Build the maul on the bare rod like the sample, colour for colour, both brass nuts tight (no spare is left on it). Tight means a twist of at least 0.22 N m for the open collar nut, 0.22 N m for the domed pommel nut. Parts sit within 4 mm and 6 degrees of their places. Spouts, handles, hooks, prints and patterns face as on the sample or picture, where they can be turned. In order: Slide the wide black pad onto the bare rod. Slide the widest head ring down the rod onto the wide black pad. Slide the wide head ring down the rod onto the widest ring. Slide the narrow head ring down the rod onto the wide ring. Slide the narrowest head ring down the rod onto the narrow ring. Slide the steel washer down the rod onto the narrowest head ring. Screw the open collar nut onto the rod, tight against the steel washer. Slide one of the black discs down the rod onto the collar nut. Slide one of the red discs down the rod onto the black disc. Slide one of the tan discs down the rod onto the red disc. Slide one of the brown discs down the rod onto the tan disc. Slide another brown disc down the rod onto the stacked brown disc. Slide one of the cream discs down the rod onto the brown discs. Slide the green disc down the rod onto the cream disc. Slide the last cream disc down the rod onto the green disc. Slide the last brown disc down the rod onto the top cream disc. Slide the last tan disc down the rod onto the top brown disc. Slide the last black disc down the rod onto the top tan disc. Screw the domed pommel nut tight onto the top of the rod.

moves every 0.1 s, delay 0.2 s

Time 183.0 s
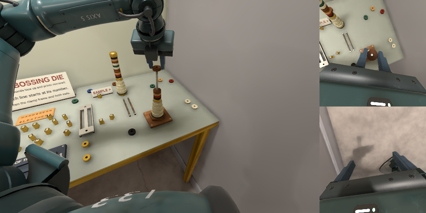C542 R581741181497598480417487445110e577613206 L500549359508586551599500484029e421514324 E521542

L500511500
L500507500
L500502500
hold
hold
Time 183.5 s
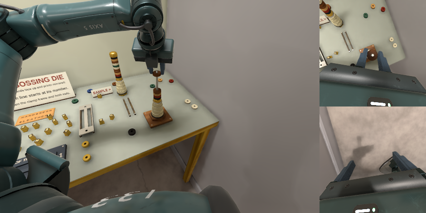C542 R581741181497598480417487445110e577613206 L500554359508586551599500484029e420517324 E521542

L500506500
L500513500
L500522500
L500528500e498509502
L500528500e497507501
L500523500e499509502
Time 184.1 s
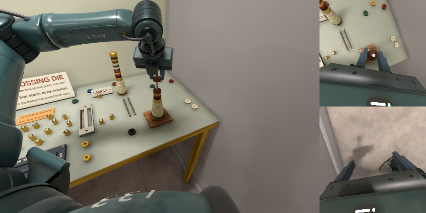C542 R581741181497598480417487445110e577613206 L500561359508586551599500484029e420519325 E521542

L500516500e498506501
L500509500e500504501
L500503500
hold
hold
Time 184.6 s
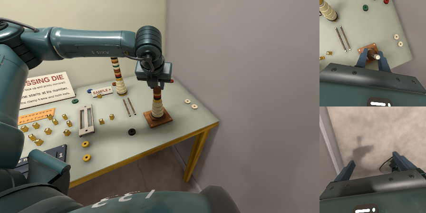C542 R581741181497598480417487445110e576613206 L500570359508586551599500484029e419523325 E521542

L500501500500500500513
hold
hold
hold
L500499498
L499496493
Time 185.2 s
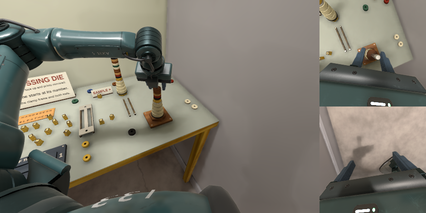C542 R581741181497598480417487445110e576613206 L500571359508586551599500484042e419523326 E521542

L498492487
L498489480
L500487476
L507490482501501500500
L517494492502502500500
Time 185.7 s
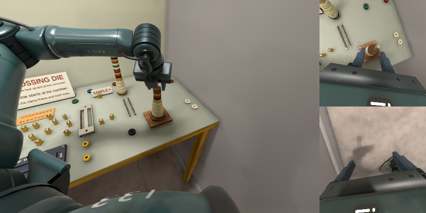C542 R581741181497598480417487445110e576613206 L499568354508586551599500484042e418522325 E521542

L530498499503502500500
L540501503504503499500e537493510
Re503500501 L546506507505504499500
L547510512506504498500
L545516517506504498500
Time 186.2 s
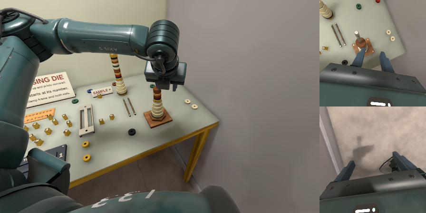C542 R581741181497598480417487445110e576614206 L511565349511583554598500480042e429518328 E521542

L540521521506504498500
L536525525506504498500
L532529528506504498500
L527531530506504498500
L523533530505504499500e520519501
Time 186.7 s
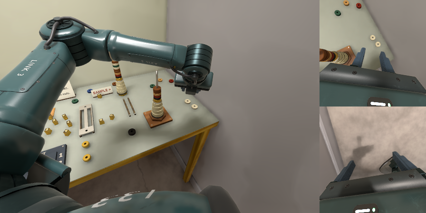C542 R581741181497598480417487445110e577613206 L534574359517577562596500473042e450523332 E521542

L519534529505504499500e517519501
L515534526505503498500
L509533518
L504530509
L500521503
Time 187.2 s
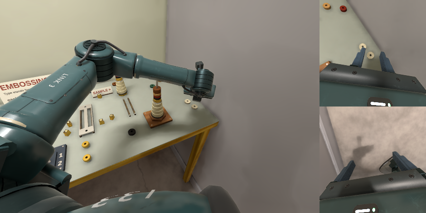C542 R581741181497598480417487445110e576613206 L547592374523570567594500467042e460535333 E521542

L499512501
L499506500
hold
L500500500
hold
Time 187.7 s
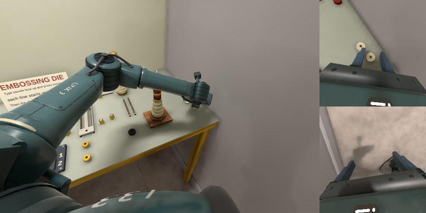C542 R581741181497598480417487445110e576613206 L548601376524570568594500466042e463541332 E521542

L500501500
L500505499
L500511498
L500515499
L500516499
L500513500
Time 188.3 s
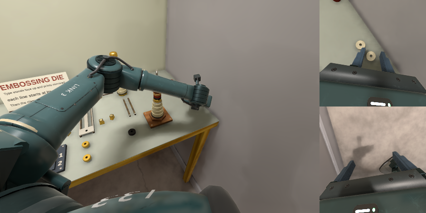C542 R581741181497598480417487445110e576613206 L548605376524570567594500466042e463542332 E521542

L500508500
L500504500
hold
hold
L500499500500500500480
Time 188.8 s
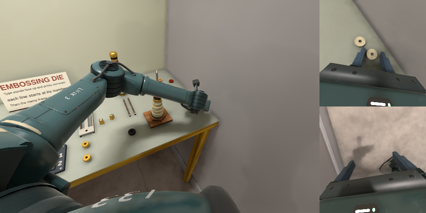C542 R581741181497598480417487445110e576613206 L548610376524570567594500466042e464546332 E521542

hold
L500500500
hold
hold
hold
hold
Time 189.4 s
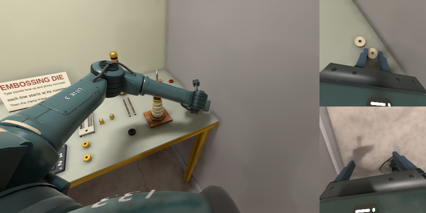C542 R581741181497598480417487445110e576613206 L548609376524570567594500466029e464546332 E521542

L500501500500500500490
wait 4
L500493500
L499483500e497487502
L498469500e494479502
L495460498e490476502
L490455496500499500500e485474502
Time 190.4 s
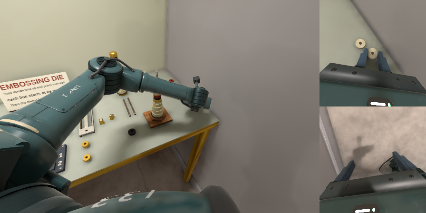C542 R581741181497598480417487445110e576613206 L548604375524570568594500466029e463543332 E521542

L484454495500498500500e481473501
L480453493500497500500e479472499
L478454492499497500500
L477455492499498500500
L476456491500498501500
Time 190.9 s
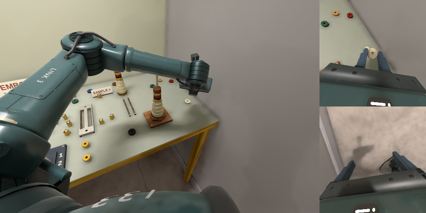C542 R581741181497598480417487445110e576613206 L540580373522569569595500469029e454529333 E521542

L474457490500497501500
L472458490500496500500
L470461490500496500500
L467463488500496500500e472481489
Re499500500 L464467487500496500500e469483488
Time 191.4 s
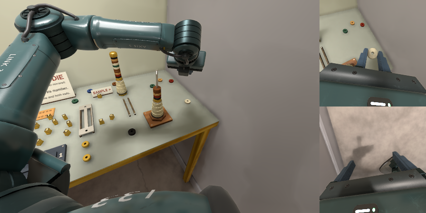C542 R581741181497598480417487445110e577613206 L525556367518569570597500475029e441517330 E521542

L461472486500496500500
L462481486500496501500
L466490488500496501500
L476501492
L485508495499499500500
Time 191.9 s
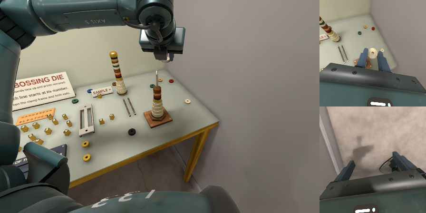C542 R581741181497598480417487445110e577613206 L505541360513569571598501482029e424510323 E521542

L493513498
L498514499
L500511500
L500508500
hold
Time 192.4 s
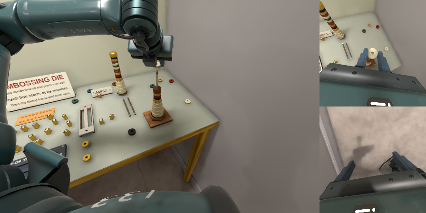C542 R581741181497598480417487445110e577613206 L500546358512570571599500483029e417513322 E521542

hold
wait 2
L500500499
L500500498
hold
hold
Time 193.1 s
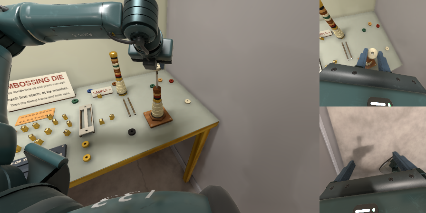C542 R581741181497598480417487445110e577613206 L500548358512570571599500483029e417514322 E521542

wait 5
L500501500
hold
L500503500
L500504500
L500505500
L500505499
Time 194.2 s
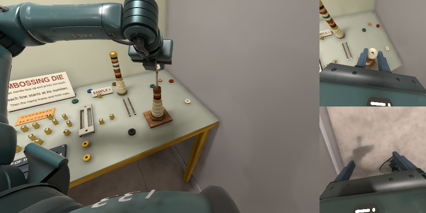C542 R581741181497598480417487445110e577613206 L500548358512570571599500483029e417514322 E521542

L500505499
L500505500
L500505500
L500505500
L500505500
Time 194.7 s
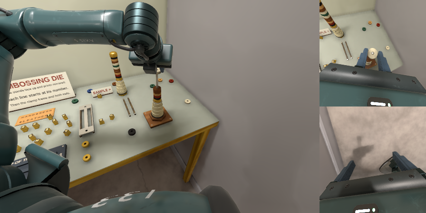C542 R581741181497598480417487445110e577613206 L500551358512570571599500483029e417516322 E521542

L500505500
L500505500e500498499
hold
L500500500e500502501
hold
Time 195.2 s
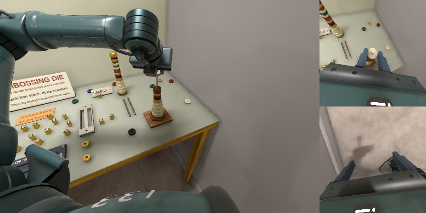C542 R581741182497598480417487445110e577613206 L500552358512569572599500483029e417516323 E521542

hold
hold
hold
hold
L500497500
L500495500
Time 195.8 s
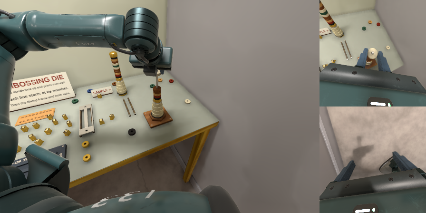C542 R581741181497598480417487445110e576613206 L500552358512570571599500483029e417516323 E521542

L500496500
L500500500
L500505500
L500509500
hold
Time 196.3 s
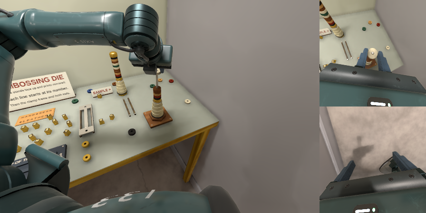C542 R581741181497598480417487445110e576613206 L500551358512570571599500483029e417516323 E521542

L500505500
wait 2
L500500500
L500495500
L500495501
L500498500
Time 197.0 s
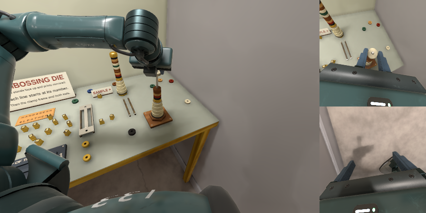C542 R581741181497598480417487445110e576613206 L500552358512569571599500483029e417517323 E521542

L500505500
L500509500
L500507500
hold
hold
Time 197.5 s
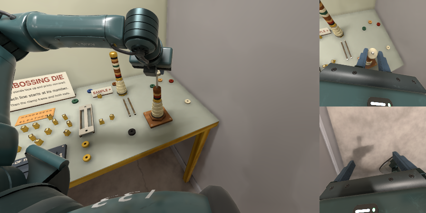C542 R581741181497598480417487445110e576613206 L500553358512570571599500483029e417517323 E521542

hold
L500508500
L500518501
L500526501
L500529500
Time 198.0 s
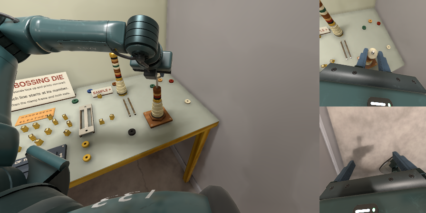C542 R581741181497598480417487445110e576613206 L500556358512570571599500483029e417518323 E521542

L500523499e502507502
L500514500
L501506500
hold
hold
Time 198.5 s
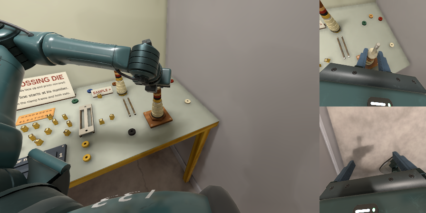C542 R581741181497598480417487445110e577613206 L500567358512570571599500483029e417522325 E521542

L500500500500500500500
hold
hold
hold
L500500500500500500513
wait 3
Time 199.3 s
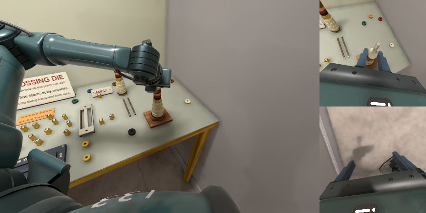C542 R581741181497598480417487445110e577613206 L500567358512569571599500483032e417523325 E521542

hold
L499498495
L498494487
L497488479
L496483475
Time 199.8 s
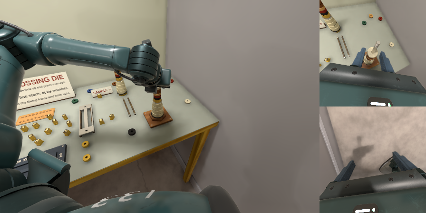C542 R581741181497598480417487445110e577613206 L499566356512569571599500483042e417522324 E521542

L497475483499500500500
L498469496497500501500
L499465510496499501500e499484494
L500464520496500501500e500485495
Re499500500 L501475530496500500500e501493498
